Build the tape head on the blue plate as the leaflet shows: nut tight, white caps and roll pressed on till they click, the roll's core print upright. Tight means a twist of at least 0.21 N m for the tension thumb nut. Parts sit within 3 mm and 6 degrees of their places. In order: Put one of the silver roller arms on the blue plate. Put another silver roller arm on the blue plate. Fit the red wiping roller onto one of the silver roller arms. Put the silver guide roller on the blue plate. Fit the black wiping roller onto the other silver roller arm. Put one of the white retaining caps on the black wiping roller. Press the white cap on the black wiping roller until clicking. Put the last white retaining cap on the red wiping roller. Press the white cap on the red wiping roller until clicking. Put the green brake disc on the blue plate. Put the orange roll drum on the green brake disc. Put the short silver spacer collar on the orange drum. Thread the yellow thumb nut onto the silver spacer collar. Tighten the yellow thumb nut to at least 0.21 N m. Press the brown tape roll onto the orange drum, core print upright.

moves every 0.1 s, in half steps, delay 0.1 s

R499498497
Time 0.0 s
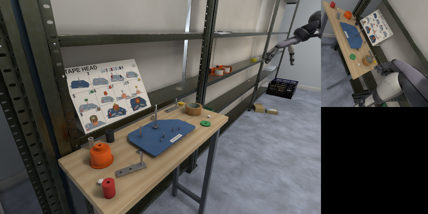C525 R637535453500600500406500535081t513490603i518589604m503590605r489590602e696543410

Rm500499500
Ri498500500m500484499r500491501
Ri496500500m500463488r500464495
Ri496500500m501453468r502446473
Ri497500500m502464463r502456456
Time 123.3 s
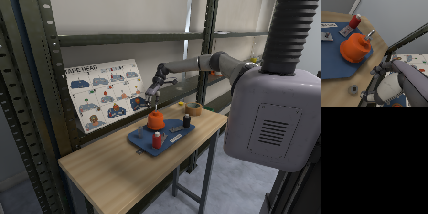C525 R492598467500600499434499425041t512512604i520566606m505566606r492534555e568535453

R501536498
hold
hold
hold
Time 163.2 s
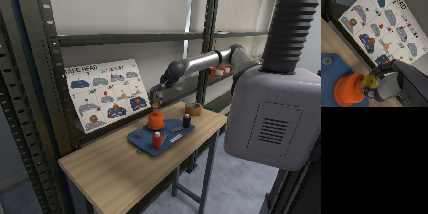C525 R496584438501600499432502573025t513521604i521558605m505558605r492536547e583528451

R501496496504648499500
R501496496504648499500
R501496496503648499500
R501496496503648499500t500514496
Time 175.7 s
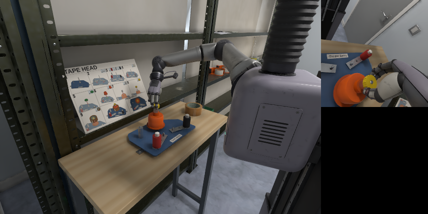C525 R496584438500600501467501406024t511521604i520557605m505558605r492534551e570523451

R501498496499638502500r500500498
R499498496499636504500
R499498496499636504500t504522493i499487497r500500498
R499498496499634504500
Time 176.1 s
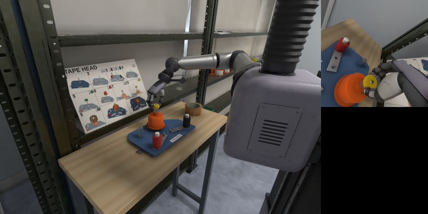C525 R497584438501600501411501454024t511521604i520558605m505558605r492534549e588534451

R499496496501618504500
R499496496501600503500i498487496r500501499
R499496496501586503500
R499498497502578501500
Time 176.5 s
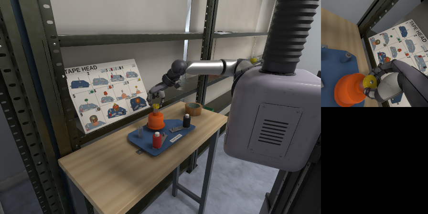C525 R496584438500600499401500516024t511521604i521557605m505558605r492534548e593542450

R499498497502576501500e466440508
R501498498502576501500t506522492r499501499
R501496496502576501500
R499496496502574501500
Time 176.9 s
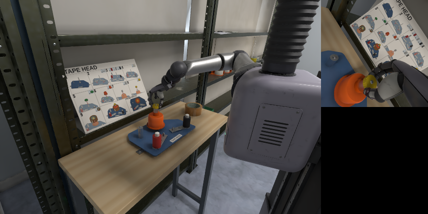C525 R496584438500600500416500555024t511521604i521557605m505558605r491535547e588533451

R499496496502574501500
R499496496502574501500
R501496496502576501500
R501496496500576500500
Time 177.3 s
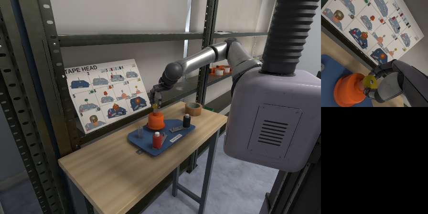C525 R496584438500600500445500584024t510521604i521557605m505558605r491536547e577521450

R501496498500576500500t507522493i497488496r500501500
R501496498500574500500e426470481
R501496496501574498500
R501496496501572498500t509523493
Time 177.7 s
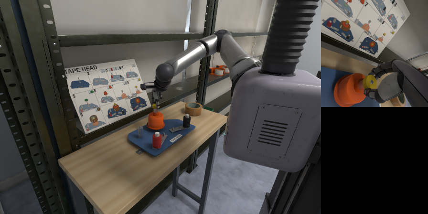C525 R496584438500600500483500599024t509521604i521557605m505558605r491537547e564513447

R501496496500560500500
R501496496500546500500
R503496497500534500500t511523493
R504496495500528500500
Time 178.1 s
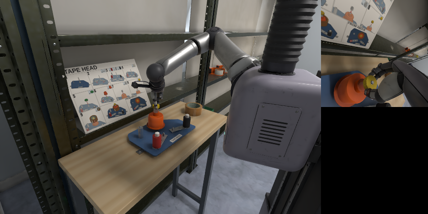C525 R496584438500600500515500599023t508521604i521556605m505558605r491537547e556511445

R501498496500494500500t513523492
hold
hold
hold
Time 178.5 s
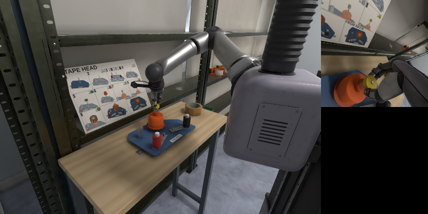C525 R496584438500600500515500599024t510521604i521556605m505558605r491537547e554510444

hold
R501496496t508515496i498492498m500491497
R503490497t502504499i499498499m500498499
R503474499500500500500t500499500i500501500m500501500
R508456503500496500500t500498500i500502500m500502500
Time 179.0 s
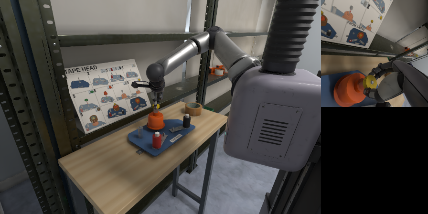C525 R496584438500600500513500599025t510521604i521557605m505559606r491537547e555510444

R525448519502478501500t500497500i500503500m500503500e570510519
R546456539502456501500t500495500i500505500m500505500r500500501e616536533
R564478560500436500500t501493500i500506500m500506500r500499504e661584542
R574496567499426502500t502495500i499505500
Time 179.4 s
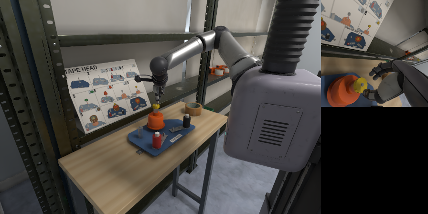C525 R499577440500600500504500600032t510517604i521561605m505562606r491537547e564511446

R569510559499426502500r500499504
R559518549501430503500r500499504e644738487
R554524546502434501500t501500500r501499504e610720457
R561526556503430499500r501499503e603694427
